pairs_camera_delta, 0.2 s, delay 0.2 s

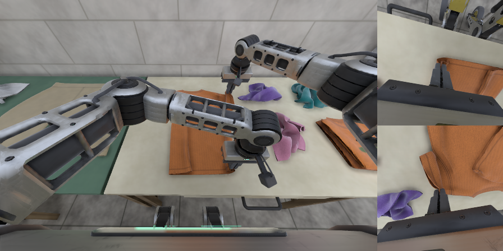R 197 -169 609, 0 46 89, -100 -1 1, 3. L 152 134 426, 0 62 79, -100 -1 0, 3. Base. Head 0 52. Camera 1241, 0 -62 -79

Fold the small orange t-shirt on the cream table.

R: position x=-50 y=-23 z=-30 rotation rx=+3.1 ry=-0.1 rz=-0.1 grip=-3 | L: position x=-16 y=-8 z=-12 rotation rx=-0.1 ry=+0.0 rz=+0.1 grip=-3
